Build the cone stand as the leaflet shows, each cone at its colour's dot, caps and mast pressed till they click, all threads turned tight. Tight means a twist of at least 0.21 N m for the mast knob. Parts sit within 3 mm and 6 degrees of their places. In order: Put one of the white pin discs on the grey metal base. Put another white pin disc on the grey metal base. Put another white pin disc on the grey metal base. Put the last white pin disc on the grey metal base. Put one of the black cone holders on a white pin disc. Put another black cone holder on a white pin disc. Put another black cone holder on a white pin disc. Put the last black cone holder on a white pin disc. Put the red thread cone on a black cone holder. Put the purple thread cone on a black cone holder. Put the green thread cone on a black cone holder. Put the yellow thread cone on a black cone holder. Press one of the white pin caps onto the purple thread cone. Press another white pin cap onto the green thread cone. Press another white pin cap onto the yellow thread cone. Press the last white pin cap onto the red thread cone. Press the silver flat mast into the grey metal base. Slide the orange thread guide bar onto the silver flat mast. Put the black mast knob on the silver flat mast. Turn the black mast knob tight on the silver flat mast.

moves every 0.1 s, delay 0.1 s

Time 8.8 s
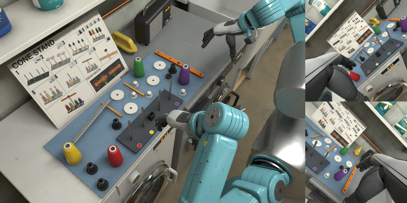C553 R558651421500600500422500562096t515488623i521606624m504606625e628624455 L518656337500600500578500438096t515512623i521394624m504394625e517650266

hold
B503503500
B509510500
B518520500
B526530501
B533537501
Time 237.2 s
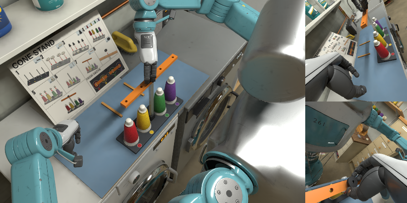C553 R497646389500600501493501400026t515527624i521567625m504568625e558616440 L445662332500600500494500400015t515474625i515432625m506457574e468620244

R501499499499555501500i499493499m500497500
R500499499499553501500t503510498e530467508
R500500499499550500500i499492499m500498500
R500500499499549500500t504511498i499492498e512460491
R500500499499549500500t503512497m500498499
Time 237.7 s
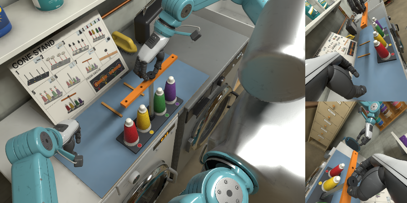C553 R498646389500600501415501448021t514529624i521566625m504564624e574603447 L445662333500600500494500400015t515474625i515432625m506457574e468620244

R500500499500550500500
R499500499500553500500
R499500499500556500500
R499500499501557500500e470472456
R498500500501557500500
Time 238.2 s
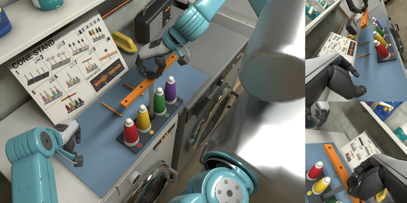C553 R498646389501600499407501536021t513529624i521566625m504564624e569586435 L445662333500600500494500400015t515474625i515432625m506457574e468620244

R498500500501557500500
R499500500501557500500t505512497i500492498e470493454
R499500500501557500500e469506462
R499499500501553499500e467524478
R499500500500544499500e471530489
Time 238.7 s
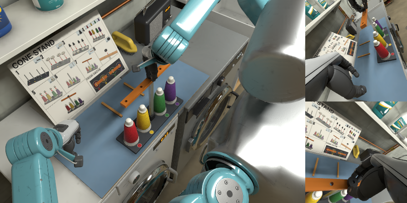C553 R498646389499600500482500598021t514528624i521566625m504564624e553580413 L445662332500600500494500400015t515474625i515432625m506457574e468620244

R499500500500531499500
R500500500500516499500
hold
hold
R499500501500491499500t504510498i500493498m500499500
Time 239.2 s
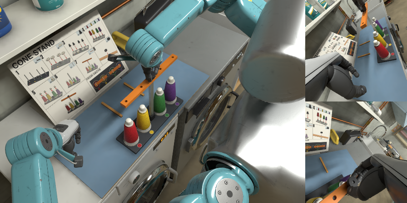C553 R498646388499600500528500596021t514529624i521566625m504564624e545588410 L445662332500600500494500400015t515474625i515432625m506457574e469620244

R499500501500480499500t502504499i500498499
R499500501500464500500t499500500i500501500m500501500e516489516
R499500501500451500500t499499500m500502500e525484523
R500500500500444499500t499499500i500502500m500502500
R501500500500442498500t499499500i500503500m500502500
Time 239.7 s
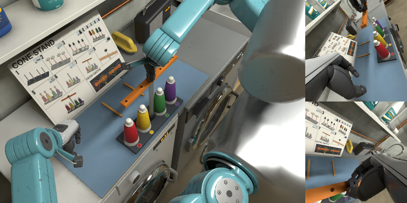C553 R497646389499600500482499598025t514526624i521567625m504565624e551584416 L445662332500600500494500400015t515474625i515432625m506457574e468620244

R501500500500442499500t500496499i500505500m500505500
R501500500499442499500t500496499
R501500500499442499500t501497500m500504501
R500500501500442500500m500503501
R500500501500444500500e524532531
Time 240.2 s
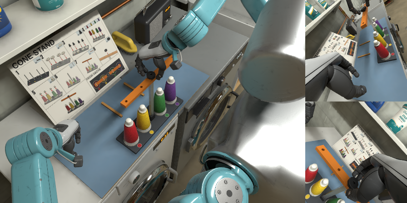C553 R498646388501600500406501535034t514522624i521572625m504570624e567592438 L445662332500600500494500400015t515474625i515432625m506457574e469620244

R500500501500446500500
R499500500499448500500
R499500501499449500500e497528508
R499500501499448500500
R500500500500445500500e475524492
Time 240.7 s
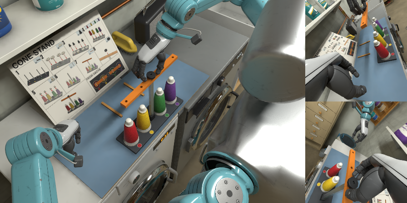C553 R498646389500600500418500443036t515521624i521572625m504572625e573607448 L445662332500600500494500400015t515474625i515432625m506457574e469620244

R500500500500443500500
R499500500500442500500
R500501499500447500500e460507471
R500501499500456500500
R500500500501470500500
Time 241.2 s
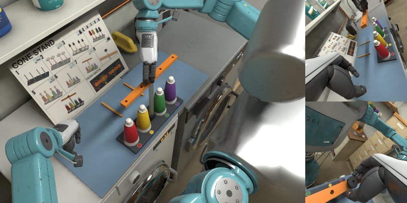C553 R498646389500600499502499400036t515521624i521572625m504572625e556617439 L445662332500600500494500400015t515474625i515432625m506457574e468620244

R500500500501486499500
hold
R501500501501500500500
hold
R500500500
